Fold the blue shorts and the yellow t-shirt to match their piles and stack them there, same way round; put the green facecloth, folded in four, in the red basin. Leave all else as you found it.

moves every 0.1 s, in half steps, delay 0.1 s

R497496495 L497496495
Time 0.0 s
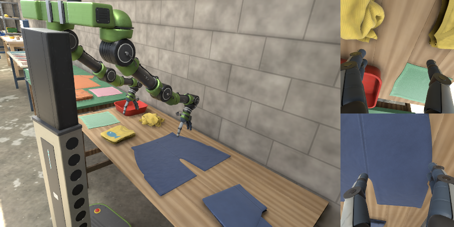C523 R538681596500600500561500579126t500425646i512574647m488574647e493595550 L430680679500600500439500420126t500575645i512426647m488426647e396594625

B501496498
B504487493
R499498496 B507473485
L505496493 B510460478
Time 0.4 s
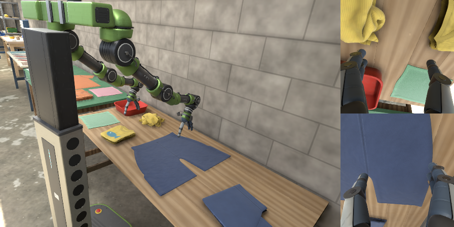C523 R540680593500600500562500579126t500425646i512574647m488574647e495595549 L434681678501600499438500421126t500575645i512426647m488426647e399594624

B512450472
B514442468
B515438465
B515438465
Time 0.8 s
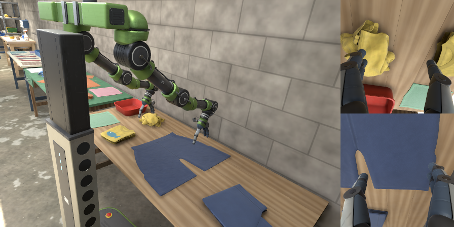C523 R568681570500600500568500573126t500425646i512574647m488574647e516594532 L470681664500600500432500427126t500575645i512426647m488426647e426594615

B514441467
B513447471
B511455475
B509467481
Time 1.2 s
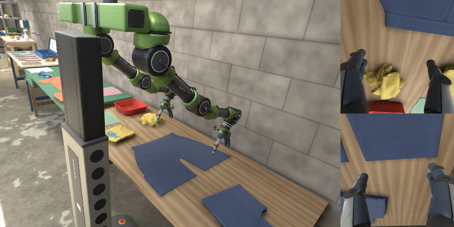C523 R593681546499600500574500567126t500425646i512574647m488574647e540595509 L502680647500600500426500433126t500575645i512426647m488426647e458594600

B505480488
hold
hold
hold
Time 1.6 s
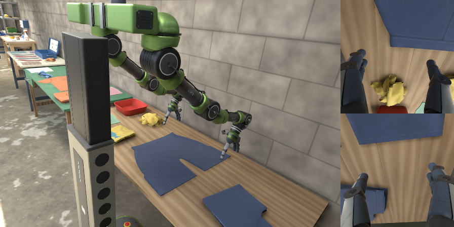C523 R603681534499600500576500564126t500425646i512574647m488574647e548595499 L516680638499600500424500435126t500575645i512426647m488426647e470594593

hold
hold
hold
hold
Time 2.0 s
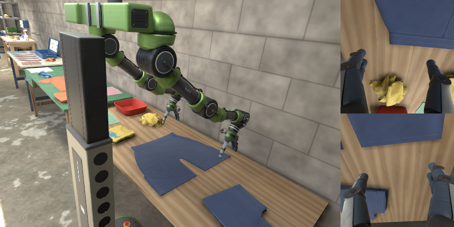C523 R602680535500600500576500564126t500425646i512574647m488574647e548594500 L515681639500600500424500435126t500575645i512426647m488426647e470594594

hold
hold
hold
hold
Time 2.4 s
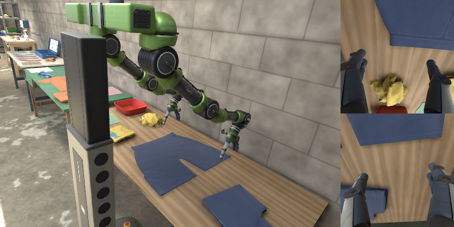C523 R602681534500600500576500564126t500425646i512574647m488574647e549595499 L515680639500600500424500435126t500575645i512426647m488426647e470594594

hold
hold
R496498497500498500500t500501500i500499500m500499500 L499496496500504500500t500498500i500502500m500502500
R496496499500494500500t500510500i500490500m500490500 L497496495500506500500t500490500i500510500m500510500
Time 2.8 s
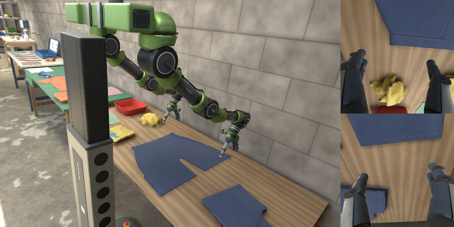C523 R602681535500600500576500564126t500425646i512574647m488574647e548595500 L515680639500600500424500435126t500575645i512426647m488426647e470594594

R496496501500488500500t500512500i500488500m500488500 L497496495500512500500t500488500i500512500m500512500
R497496504500484500500t500511499i500489499m500489499 L497496495500514500500t500489500i500511500m500511500
R497496504500480500500t500510499i500490499m500490499 L497498495500520500500t500489500i500511500m500511500
R497496506500478500500t500511500i500489500m500489500 L499498496500524500500t500489500i500511500m500511500
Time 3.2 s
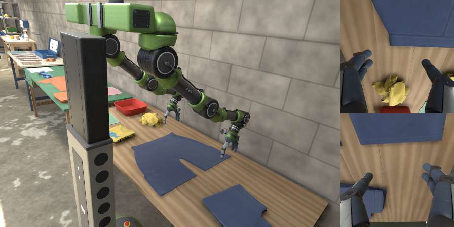C523 R602681535500600500573501569106t500438646i512561647m488561647e549594500 L515680639500600500420500440106t500562646i512439647m488439647e470594593

R499496506500474500500t500512500i500488500m500488500 L499498496500528500500t500489500i500511500m500511500
R499496508500470500500t500512500i500488500m500488500 L499496496500532500500t500489500i500511500m500511500
R498496510500464498500t500512500i500488500m500488500 L499496496500536500500t500489500i500511500m500511500
R496496512500460498500t500512500i500488500m500488500 L501496494500540500500t500489500i500511500m500511500
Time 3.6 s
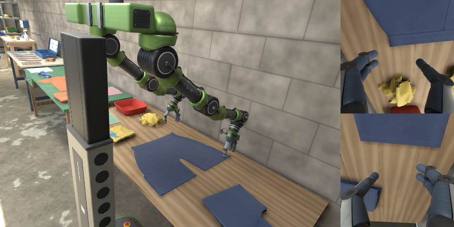C523 R603681537499600500562501578078t500452645i512547647m488547647e549592502 L516680639500600499412500453079t500549646i512452647m488452647e471594592

R496496514500456498500t500512500i500488500m500488500 L501496494500544500500t500489500i500511500m500511500
R498496516500454500500t500512500i500488500m500488500 L501496494500548500500t500488500i500512500m500512500
R500496516500452500500t500512500i500488500m500488500 L501496494502550500500t500488500i500512500m500512500
R499496518500450500500t500504500i500497500m500497500 L501496494502552500500t500497499i500502499m500502499
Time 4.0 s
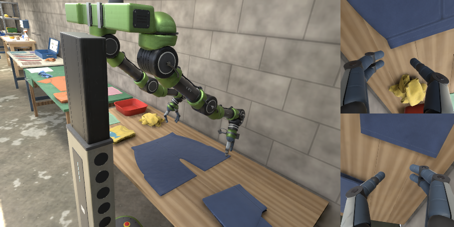C523 R603681539500600500543500590050t500466646i512533647m488533647e547592505 L516680638500600499403500474053t500535646i512465647m488465647e471596589

R499496518500450500500t500514497i500489498m500489498 L501498494502552500500t500487497i500510498m500510498
R499494518500450500500t500503500i500498500m500498500 L501496494500552500500t500498500i500502500m500502500
R499494518500450500500t500512497i500490498m500490498 L501496494500552500500t500488497i500510498m500510498
R501494518500450498500t500497501i500501501m500501501 L503496494500552500500t500501501i500501501m500501501
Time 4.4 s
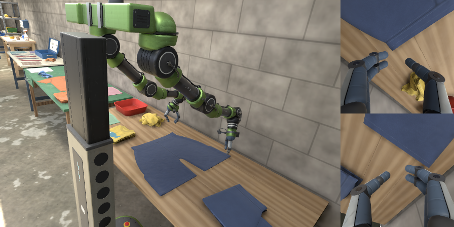C523 R603681543500600500517500598032t500476645i512525646m488525646e546591507 L517680638500600500400500502037t500527645i512473646m488473646e470601585

R501496518500450498500 L501498494500552500500t500493498i500506499m500506499
R501496518500450498500 L501498494500552500500t500504502i500498501m500498501
R501496518500450500500 L501498494500552500500
R501496518500450500500 L503496494500552498500
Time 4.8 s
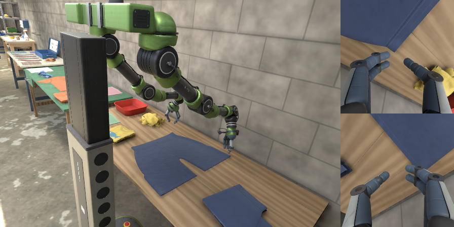C523 R604680546500600500491500600035t500474645i512526647m488526647e543593508 L517680637500600500404500529031t500524645i512476646m488476646e467605581

R501496518500450500500 L501496494500552498500
R501496520500450500500 L501496494502550500500
R501496520500450500500 L501496494502550500500
R503494521500450498500 L501496494502552500500
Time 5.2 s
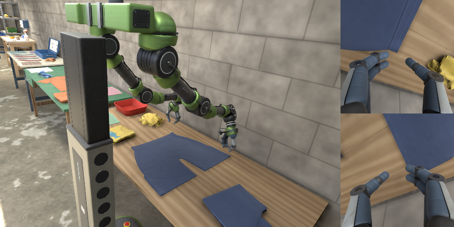C523 R605680549500600500465500594035t500473645i512526647m488526647e540596508 L518680637500600500416500554035t500527646i512474646m488474646e464609577

R503494521500450498500 L501496496500552500500
R503494521500450498500 L501496494500552500500
R505492523500450500500 L501492494500552500500
R505490523500450500500 L501490494500552500500
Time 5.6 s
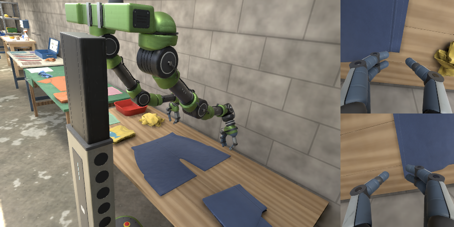C523 R606680553500600500441500581035t500473645i512526647m488526647e537598508 L518679636500600500434500575035t500527646i512474646m488474646e460613573

R505488523502450500500 L503488496500552500500
R505488521502450500500 L501488494500552500500
R505484523502450498500 L503486494500552498500
R506482523500450498500 L501484494500552498500
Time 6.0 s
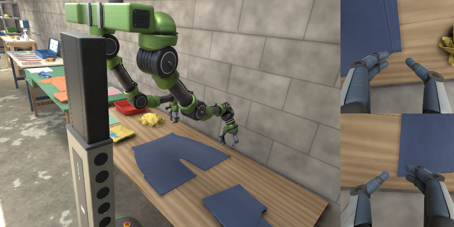C523 R607678557499600500422500563035t500473645i512526647m488526647e535601507 L519678635499600500457500590035t500527646i512474646m488474646e457616570

R504482525500450498500 L501482494502552498500
R506480525500450500500 L501482496502552500500
R506480525500448500500 L501480494500552500500
R506480525500448500500 L503480494500552500500
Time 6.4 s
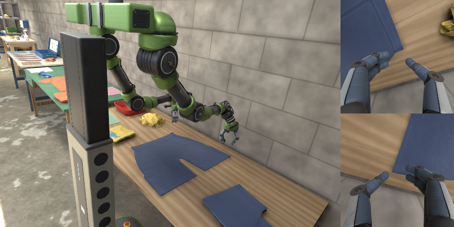C523 R608676561500600500408500540035t500473645i512526647m488526647e533603506 L519676635500600500483500599035t500527646i512474646m488474646e452619567

R506478525500450498500 L503478494500550500500
R506478525500450498500 L501478494500550500500
R506476525500452498500 L501478496500548500500
R506478523502456500500 L501478496500546498500
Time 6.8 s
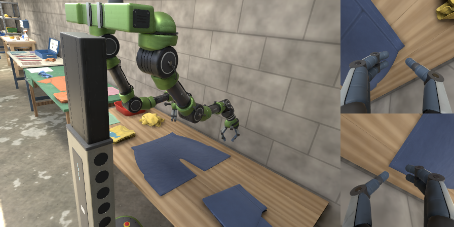C523 R609673565500600500401500514035t500473645i512526647m488526647e532604505 L520673634500600500510500599035t500527646i512474646m488474646e449621565

R507478521502460500500 L501480496500542498500
R507480519502462500500 L501482496500540500500
R505482517500466500500 L501482496500536500500
R506484515500470500500 L501484496500530500500
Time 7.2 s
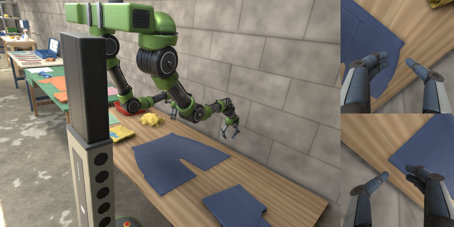C523 R610670569500600500400500492035t500473645i512526647m488526647e533604505 L520670634500600500532500595035t500527646i512474646m488474646e446622564

R504486513500476500500 L501486496500526498500
R502488510500478500500 L498488498500522500500
R501490508500482500500 L498490498500518500500
R499492506500486500500 L498492498500514500500
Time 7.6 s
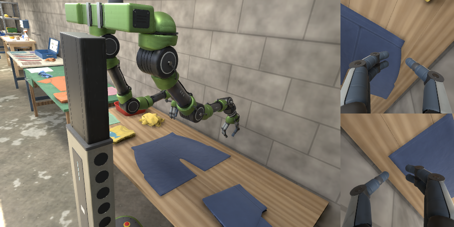C523 R611668571500600500402500478035t500473645i512526647m488526647e534603505 L521668633500600500545500589035t500527646i512474646m488474646e445622564

R499494504
hold
hold
hold
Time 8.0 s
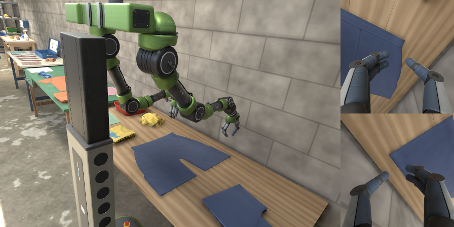C523 R611667572500600500404500474035t500473645i512526647m488526647e534603505 L521667633500600500550500587035t500527646i512474646m488474646e445622564

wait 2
R497496495 L498498498
L496496497
R497496495
hold
L498498498
hold
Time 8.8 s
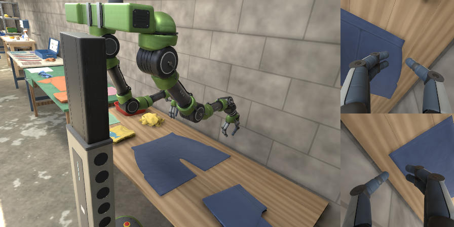C523 R611667572500600500403500474035t500473645i512526647m488526647e534603505 L520667633500600500550500587035t500527646i512474646m488474646e444623564

hold
R498502498 L498502498
R498512498e502510502 L498512498e504512503
R498528498e502528502 L498528498e504528503
R498546498e502544502 L498546498e504546503
R498562500e504552503 L500562500e504556503
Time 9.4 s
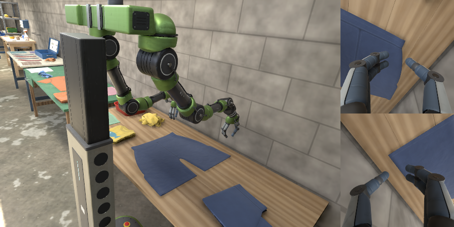C523 R611670571500600500403500474035t500473645i512526647m488526647e534604505 L520670633500600500550500587035t500527646i512474646m488474646e444624564

R498568500e504556503 L500568500e502560502
R498568500e504558503 L500570500e502560502
R498564498e504558503 L498566498e502560502
R498560498e502558502 L498562498e502560502
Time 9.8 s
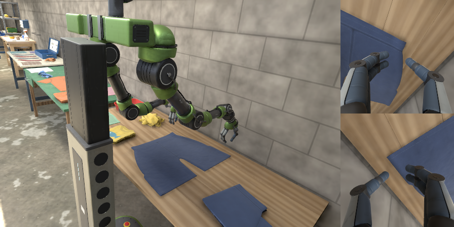C523 R611680572500600500403500474035t500473645i512526647m488526647e534613505 L521680633500600500550500587035t500527646i512474646m488474646e444633564

R498562498e504558503 L498562498e502560502
R498560498e504558503 L498560498e502560502
R498560498e504558503 L498560498e502560502
R498554498e502558502 L498554500e504560503
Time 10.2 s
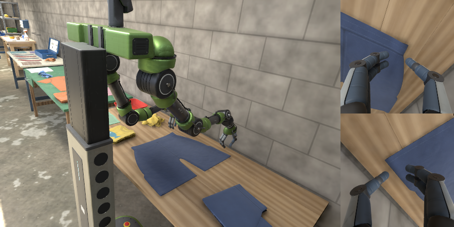C523 R611690572500600500403500474035t500473645i512526647m488526647e534623505 L521690633500600500550500587035t500527646i512474646m488474646e444643564

R498544498e502558500 L498544500e504558503
R498528498 L498528500
hold
hold
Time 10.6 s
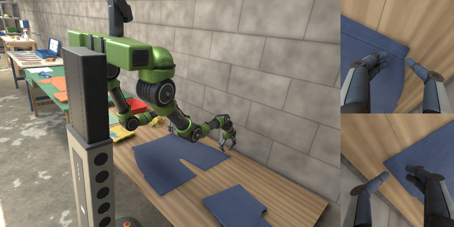C523 R611697571500600500403500474035t500473645i512526647m488526647e534632505 L520697633500600500550500587035t500527646i512474646m488474646e444652564

L498500498
hold
hold
R498510500 L500510498
R498520500 L501522496
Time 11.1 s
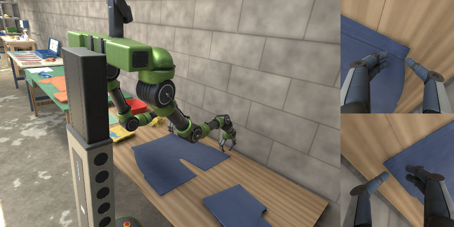C523 R611697571500600500403500474035t500473645i512526647m488526647e534633505 L520697633500600500550500587035t500527646i512474646m488474646e444652564

R498530502 L501532494
R498536502502500498500 L501538494
R500538502 L501538494
R498536500 L501536494
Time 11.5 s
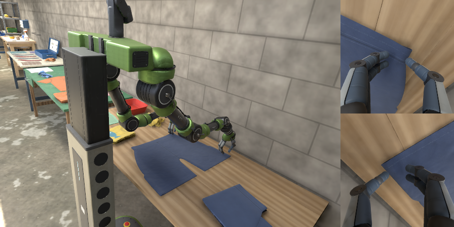C523 R611702572500600500403500474035t500473645i512526647m488526647e534632506 L521702633500600500550500587035t500527646i512474646m488474646e444653564

R498524500 L501526494
L501514496
hold
hold
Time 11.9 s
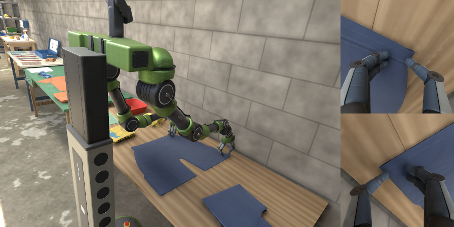C523 R611706572500600501403500474035t500473645i512526647m488526647e535631506 L521706632500600500550500587036t500527646i512474646m488474646e444653563

hold
R498500498 L498500500
R498504498 L498504500
R498506498 L498506500
R498508498 L498508498
R498508498 L498508498
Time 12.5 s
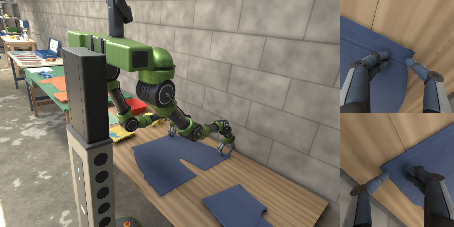C523 R611706572500600501403501474035t500473645i512526647m488526647e535631506 L521706632500600500550500587036t500527646i512474646m488474646e444653563

R498508498 L498508498
R498508498 L498508498
R498510498
R498508498
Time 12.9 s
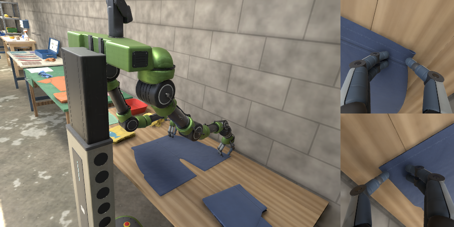C523 R611707572500600501403501474035t500473645i512526647m488526647e535630507 L521707632500600500550500587035t500527646i512474646m488474646e444653563

hold
R498506498
hold
Lt500500499i500499501
Lm500499501
hold
Ri500501501
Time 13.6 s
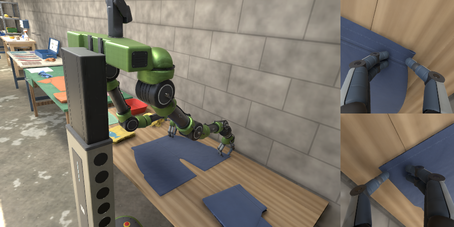C523 R611707572500600501403500474035t500473645i512526646m488526646e536630507 L521707632500600500550500587036t500527645i512474646m488474646e444653564

Rm500501501
Rt500503500i500498500m500498500 Lt500498500i500502500m500503500
Rt500510497i500493498m500493498 L498506498t500489497i500509498m500510498
R498504498t500516495i500488497m500487497 Lt500480493i500516495m500516495
R500504498t500514495i500488497 L500504500t500480493i500516496m500517495
Rt500513495i500487497m500488497 Lt500485494i500514496m500515495
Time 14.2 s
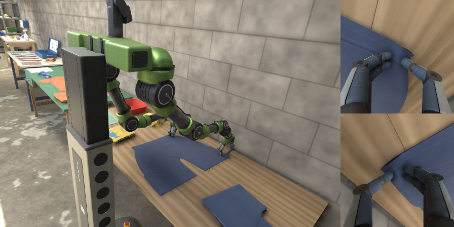C523 R611708572500600501403500474017t500485642i512519645m488519645e536630507 L521708632500600500550500587013t500514641i512483644m488484644e444653564

R500502498t500505499i500492499m500493499 L498500500t500495500i500507499m500507499
Rt500499502i500497501m500497500 L498502500t500502503i500501501m500502501
R498502498t500496504i500500502m500500502 Lt500504504i500499502m500499502
R498504498t500496503i500501501m500501501 L498504500t500505503i500498502m500498502
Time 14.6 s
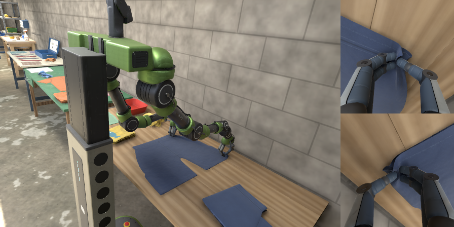C523 R611708572500600501403500474005t500490641i512513644m488512644e536630507 L521708632500600500550500587001t500508640i512490643m488490643e444653563

Rt500496502i500502501m500502501 L498506500t500505503
Rm500502501 Li500497502m500498502
R499506496t500497502i500502502 Lt500504502m500497502
Rm500503502 Lt500504502i500496502m500496502
Rt500496501i500504502m500504502 Lt500506502i500494502m500494502
Rt500495501i500506502m500506502 Lt500509502i500492502m500491502
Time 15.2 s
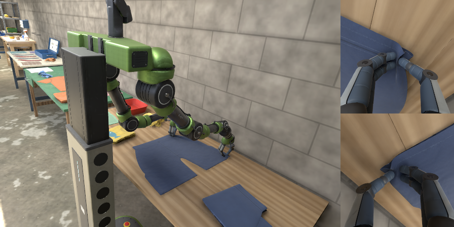C523 R611708572501600501403501474011t500485645i512514645m488513645e536630507 L521708632500600500550500587005t500512643i512489644m488489645e444653563

Rt500494501m500507502 L498506498t500509502i500491502m500491502
Rt500495501i500507502m500508502 Lt500509502i500491502m500491502
Rt500496501i500507502m500508502 Lt500508502i500491502m500491502
Rt500499500i500505502m500506502 Lt500501501i500498501m500499501
